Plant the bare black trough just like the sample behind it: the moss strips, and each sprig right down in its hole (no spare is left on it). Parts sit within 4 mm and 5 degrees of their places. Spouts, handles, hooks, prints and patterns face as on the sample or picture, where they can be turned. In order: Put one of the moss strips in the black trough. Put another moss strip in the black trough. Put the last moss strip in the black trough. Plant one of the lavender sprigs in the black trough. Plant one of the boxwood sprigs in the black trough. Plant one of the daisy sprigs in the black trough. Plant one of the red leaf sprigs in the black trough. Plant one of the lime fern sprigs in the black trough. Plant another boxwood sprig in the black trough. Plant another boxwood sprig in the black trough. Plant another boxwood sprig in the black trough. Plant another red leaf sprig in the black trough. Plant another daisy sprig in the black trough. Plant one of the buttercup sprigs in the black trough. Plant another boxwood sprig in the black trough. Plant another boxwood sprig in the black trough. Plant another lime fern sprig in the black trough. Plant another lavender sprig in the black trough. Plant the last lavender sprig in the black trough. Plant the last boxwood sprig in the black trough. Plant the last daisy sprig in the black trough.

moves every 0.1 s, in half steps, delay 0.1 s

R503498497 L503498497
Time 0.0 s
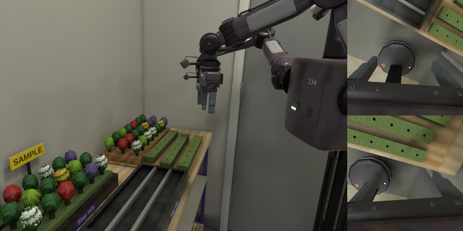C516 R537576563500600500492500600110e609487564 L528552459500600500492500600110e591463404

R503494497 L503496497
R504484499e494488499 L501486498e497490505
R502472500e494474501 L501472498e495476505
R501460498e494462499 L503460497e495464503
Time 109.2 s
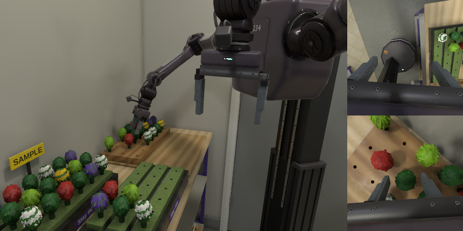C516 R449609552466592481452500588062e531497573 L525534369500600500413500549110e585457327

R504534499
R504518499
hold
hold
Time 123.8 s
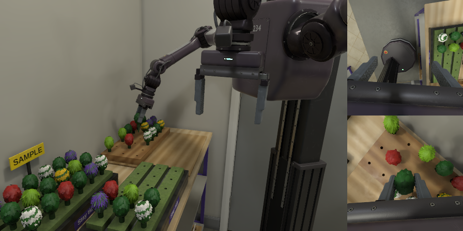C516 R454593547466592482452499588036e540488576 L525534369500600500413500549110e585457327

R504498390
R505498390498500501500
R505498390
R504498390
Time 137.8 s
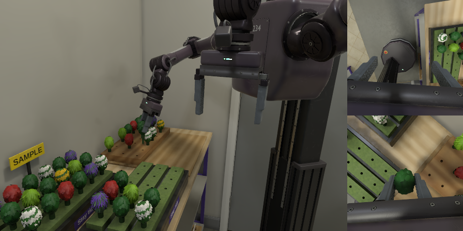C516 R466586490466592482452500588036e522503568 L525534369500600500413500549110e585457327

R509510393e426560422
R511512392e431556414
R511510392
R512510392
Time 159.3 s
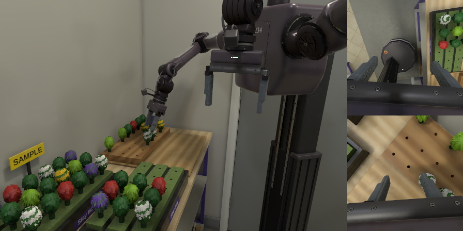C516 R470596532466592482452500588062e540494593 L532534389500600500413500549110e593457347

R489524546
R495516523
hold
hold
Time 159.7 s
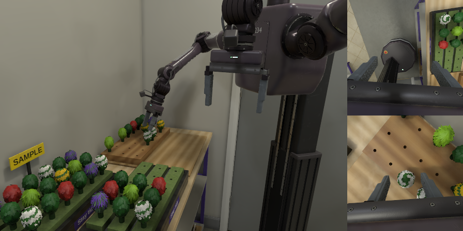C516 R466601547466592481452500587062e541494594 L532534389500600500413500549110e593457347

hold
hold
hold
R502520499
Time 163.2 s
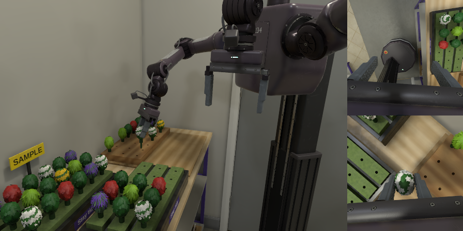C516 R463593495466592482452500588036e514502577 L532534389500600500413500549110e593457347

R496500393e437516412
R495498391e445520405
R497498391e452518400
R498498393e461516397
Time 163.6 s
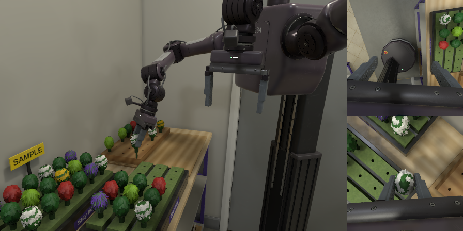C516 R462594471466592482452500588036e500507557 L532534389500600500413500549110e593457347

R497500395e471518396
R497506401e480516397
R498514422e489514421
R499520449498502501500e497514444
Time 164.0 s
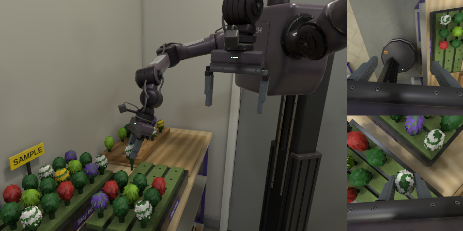C516 R461595448466592482452499588036e493510535 L532534389500600500413500549110e593457347

R501514478
hold
R501498504
hold
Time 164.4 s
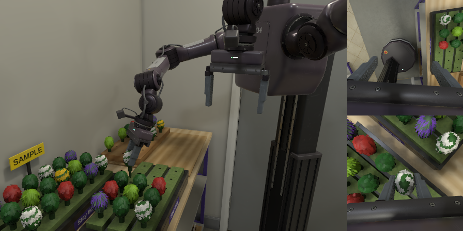C516 R460597444466592482453500588036e493512528 L532534389500600500413500549110e593457347

hold
R501508502
R501518504
R504522505
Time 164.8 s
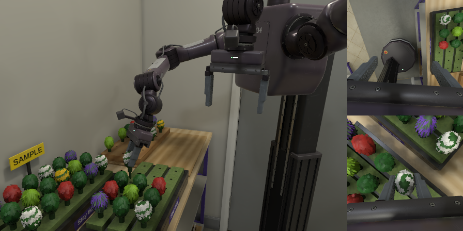C516 R460599443466592482453500588036e493512528 L532534389500600500413500549110e593457347

R504524505
R501524504
R501524502
R503524501
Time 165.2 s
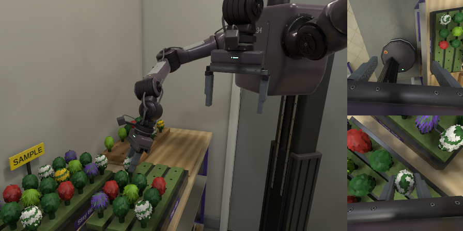C516 R460604444465592482453500588036e494515528 L533534389500600500413500549110e593457347

R503526503
R503524503
R503520501
hold
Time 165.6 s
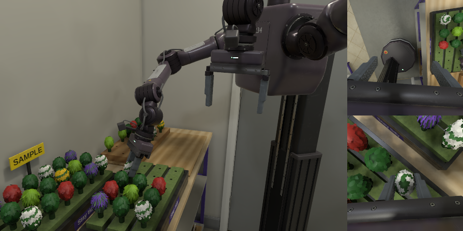C516 R460608444465592482453500588036e494517527 L532534389500600500413500549110e593457347

R503506503
hold
hold
R501498502500500500500
hold
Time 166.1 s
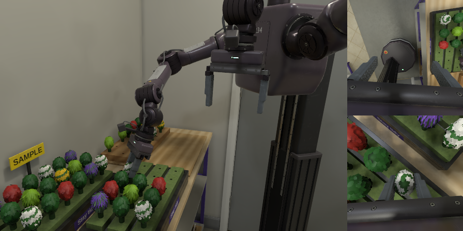C516 R460609444465592482453500588036e495518527 L533534389500600500413500549110e593457347

hold
hold
R501498502500500500526
hold
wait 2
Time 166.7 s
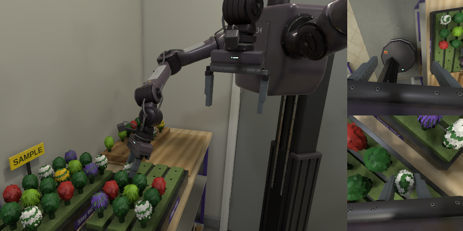C516 R460609444465592482453499588036e495518526 L532534389500600500413500549110e593457347

hold
hold
R503490503
R503464503
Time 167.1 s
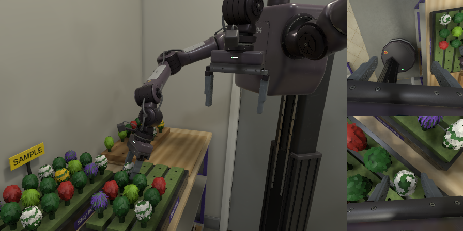C516 R460609444465592482453499588062e495518526 L532534389500600500413500549110e593457347

R503434508
R503412514e488462521
R501410534e491458535
R500436570e502468565
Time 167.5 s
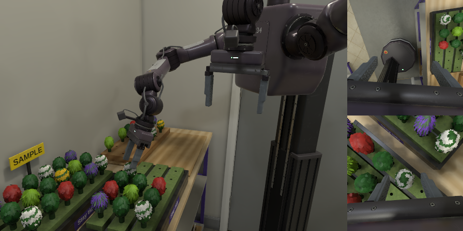C516 R460596445465592482453500588062e493512530 L532534389500600500413500549110e593457347

R500466600e514478593
R500490613e525484599
R498502613
R500508613499498498500
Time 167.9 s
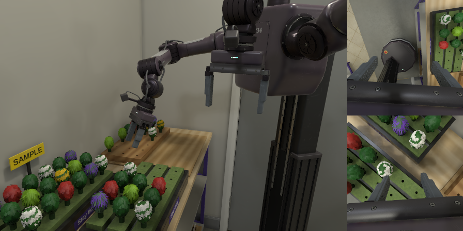C516 R460587464465592482453500588062e496507548 L532534389500600500413500549110e593457347

R501508610
R501508610
R501510610e557478575
R499508611
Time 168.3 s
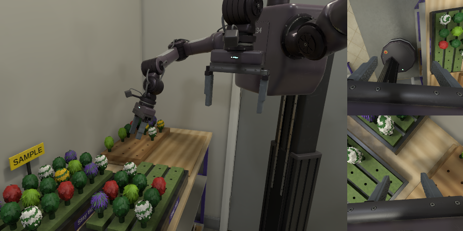C516 R460589485466592481452500588062e508504570 L532534389500600500413500549110e593457347

R499506611
R501508610
R499508611
R499508611500498500500
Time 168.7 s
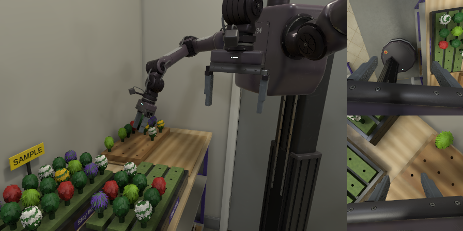C516 R459591513466592481452500588062e522500584 L532534389500600500413500549110e593457347

R498508609
R500508608
R501508610
R501508610
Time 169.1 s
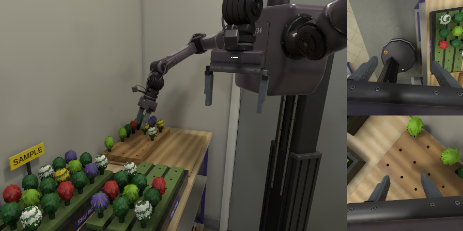C516 R459593537466592481451500587062e536495592 L532534389500600500413500549110e593457347

R500508608
R500508608
R500508608
R502510606
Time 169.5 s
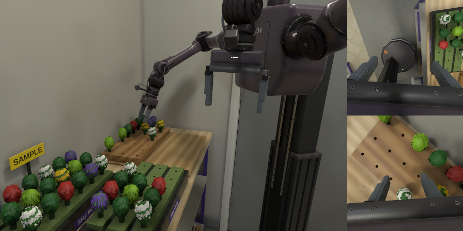C516 R459595562466592481451501587062e543492595 L532534389500600500413500549110e593457347

R501514597503500501500
R500522572
R502522542
R502512516500500500500
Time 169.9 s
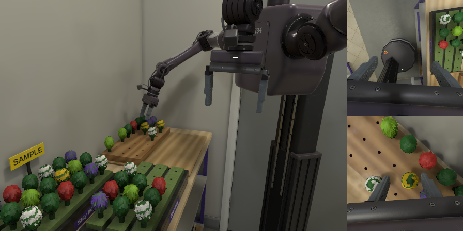C516 R458598581466592481451500587062e544492595 L532534389500600500413500549110e593457347

hold
hold
hold
hold
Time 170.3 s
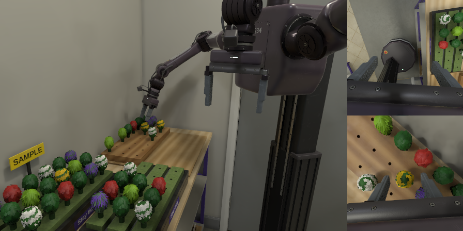C516 R458601585466592481451500587062e544493595 L532534389500600500413500549110e593457347

hold
R503498497
hold
hold
R503518497
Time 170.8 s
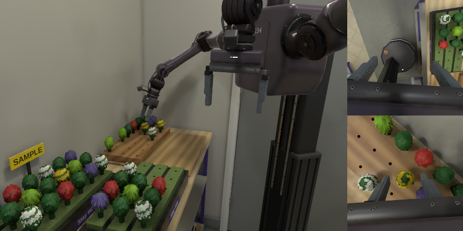C516 R458601585466592481451500587062e544492595 L532534389500600500413500549110e593457347

R503538497
R501550497
R502552499
R502544499
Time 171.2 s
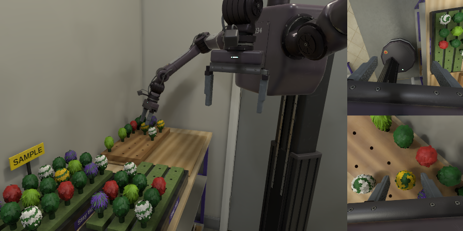C516 R458608584466592481451500587062e540495594 L532534389500600500413500549110e593457347

R501532497
R504518499
hold
hold
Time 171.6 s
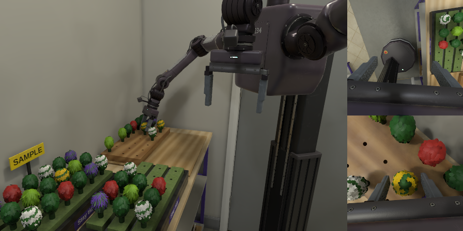C516 R458616584466592481451500587062e536499592 L532534389500600500413500549110e593457347

hold
R501498497500500500472
hold
hold
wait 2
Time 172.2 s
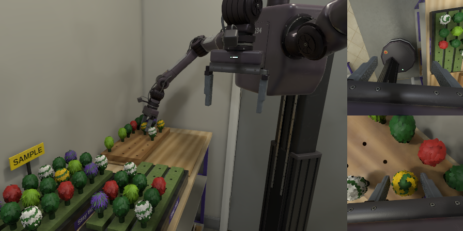C516 R458617584466592481451500587061e536499592 L532534389500600500413500549110e593457347

hold
R504492499
R502468499
R501440497500500500493
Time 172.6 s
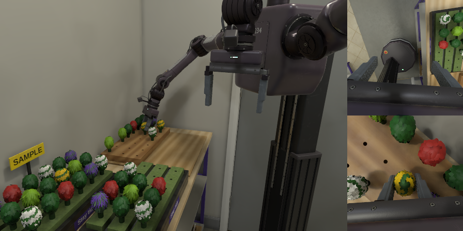C516 R458616584466592481451500587038e537499592 L532534389500600500413500549110e593457347

R504416492
R507406478
R508424446
R510452416
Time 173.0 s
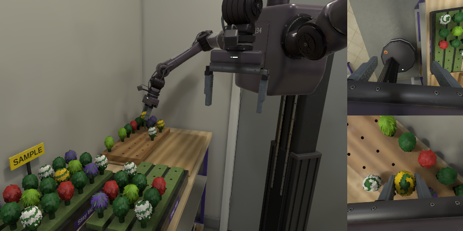C516 R459598581466592481451500587037e544492595 L532534389500600500413500549110e593457347

R512474398500500500506
R514488395
R515496393
R515498393
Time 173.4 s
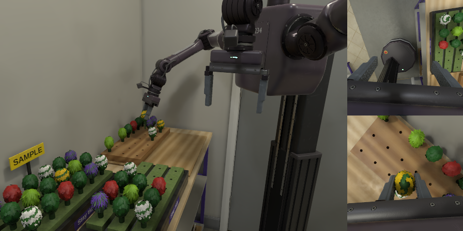C516 R461593559466592481451500587036e546491595 L532534389500600500413500549110e593457347

R516498395
R516500395
R516500395
R516498395
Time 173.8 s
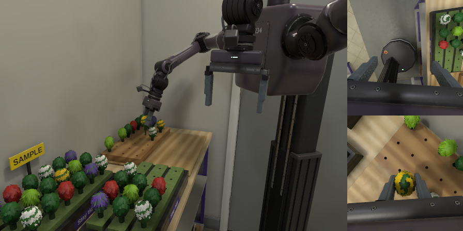C516 R464593538466592481451500587036e539494593 L532534389500600500413500549110e593457347

R516498395e440526468
R516500395
R514498395
R516500395
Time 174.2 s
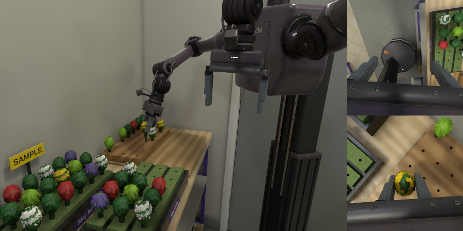C516 R467593512466592481451500587036e527500587 L532534389500600500413500549110e593457347

R516498395500502500500
R516498395
R514500395e433528424
R514500397
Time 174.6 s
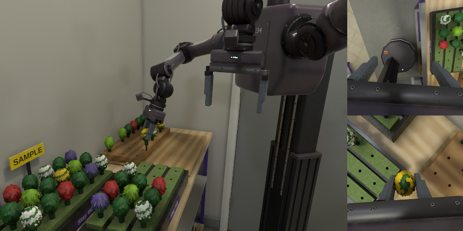C516 R470593492466592482452500588036e513508574 L532534389500600500413500549110e593457347

R514498397
R516498395
R516500397e457520398
R516500397
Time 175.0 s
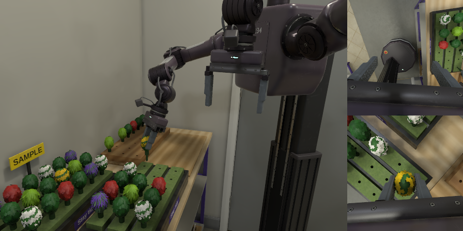C516 R473594465466592482452500588036e501514555 L532534389500600500413500549110e593457347

R514500397
R514504404
R512514428
R509520452
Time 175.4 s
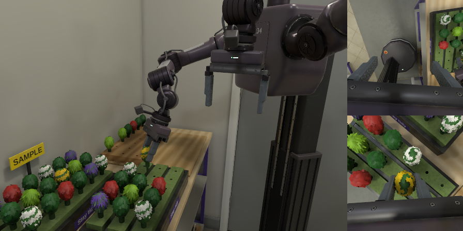C516 R476595443466592482452500588036e495518532 L532534388500600500413500549110e593457347

R505514479
hold
hold
hold
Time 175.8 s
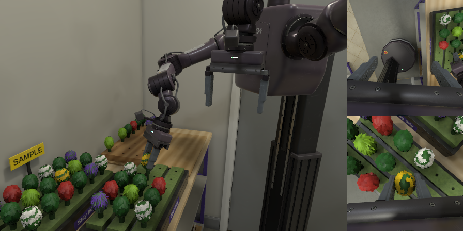C516 R476597439466592482452500588036e496520526 L532534389500600500413500549110e593457347

hold
hold
hold
R501498504
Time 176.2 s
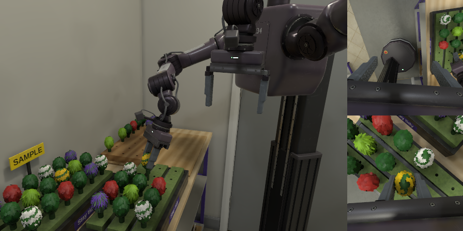C516 R476597439466592482452500588036e496520526 L532534388500600500413500549110e593457347

hold
hold
R501498504
hold
R501504502e499494496
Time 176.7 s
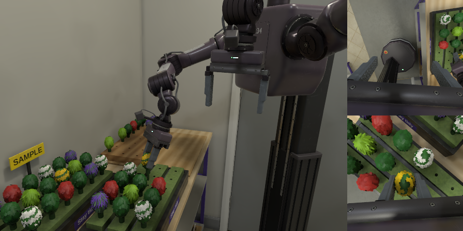C516 R476597439466592482452500588036e496520526 L532534389500600500413500549110e593457347

R499514503
R499520503
R501524504
R501524504
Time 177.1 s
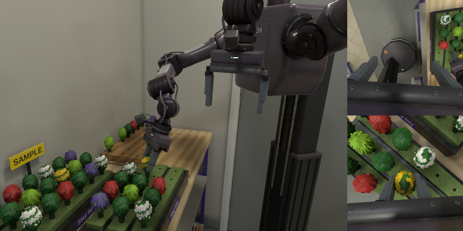C516 R476601439466592482452500588036e496520526 L532534389500600500413500549110e593457347

R503524503
R503524503
R504526505
R504526505
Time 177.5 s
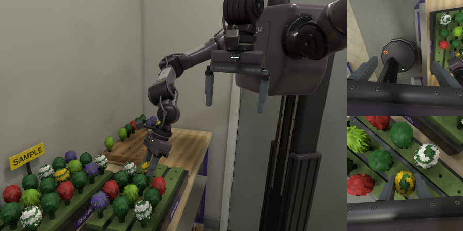C516 R476606439466592481452500588036e497523526 L533534389500600500413500549110e593457347

R503524503
R503516503
R504508505
R504506505
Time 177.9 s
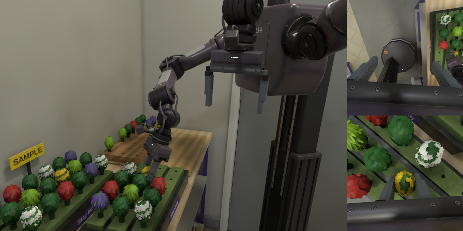C516 R476609439466592481452500588036e497524526 L532534389500600500413500549110e593457347

hold
hold
R501498502500500500500
hold
hold
hold
R501498502500500500526
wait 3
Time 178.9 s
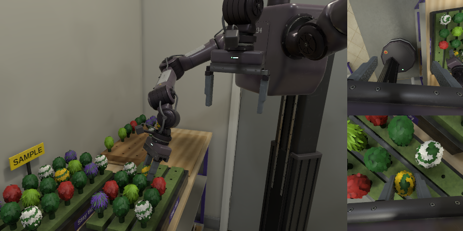C516 R476609439466592481452500588036e497524526 L532534389500600500413500549110e593457347

hold
hold
R503490503
R504466505
